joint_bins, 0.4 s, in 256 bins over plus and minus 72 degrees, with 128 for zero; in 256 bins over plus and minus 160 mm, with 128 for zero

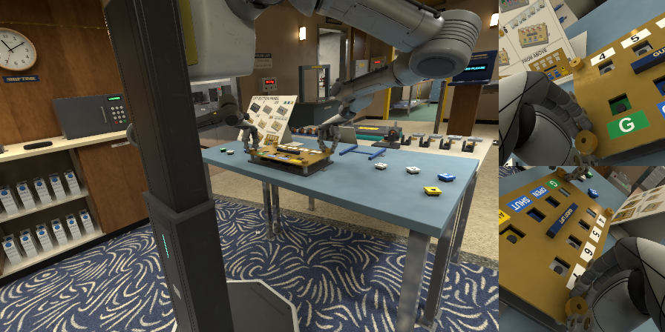R joints 42 50 -71 110 74 -44 -30, 501 -119 914, -1 -2 -100, 1 100 -2, 15, tips 16 35 134, 26 68 135, 7 65 134, -11 45 63. L joints -23 16 -42 129 -30 -77 50, 336 174 913, -1 -1 -100, -97 -22 1, 27, tips 15 -28 134, 26 -72 135, 7 -72 135, -11 -43 71. Torso joints 918. Base. Camera -352 -622 1196, 61 72 -33, 74 -66 -9

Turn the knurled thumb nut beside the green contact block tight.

88 105 156 137 36 95 226 1 128 128 128 128 127 128 128 128 128 128 129 127 133 126 123 123 118 111 155 9 128 122 126 127 131 127 127 132 127 128 128 128 128 128 128 128
